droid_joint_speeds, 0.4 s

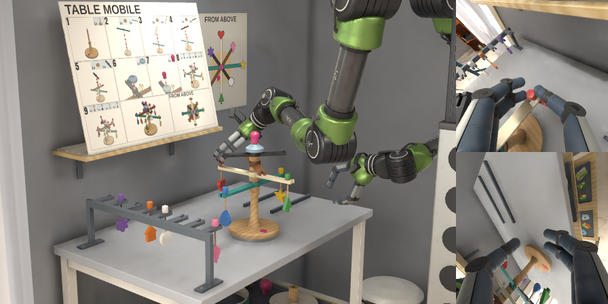R joints -66 -40 112 -88 -73 -61, 327 -140 870, 70 3 -72, -70 26 -67, 37, tips 0 -28 145, 12 27 147, -12 26 147. L joints -33 15 91 -25 -67 138, 616 46 974, 44 62 -65, 58 -75 -33, 11, tips 0 11 145, 12 -19 146, -12 -14 145. Torso joints 697. Base. Camera -534 1478 1405, 60 -77 -22, -79 -62 0

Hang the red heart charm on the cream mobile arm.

[0.01, 0.00, 0.00, 0.00, 0.01, 0.00, 0.71, 0.000, 0.000, 0.000, 0.000, 0.000, 0.000, 0.000, 0.000, 0.000, -0.01, -0.05, 0.02, -0.01, 0.02, 0.02, 1.00, 0.000, 0.000, 0.000, 0.000, 0.000, 0.000, 0.000, 0.000, 0.000, 0.000, 0.000, 0.000, 0.000]
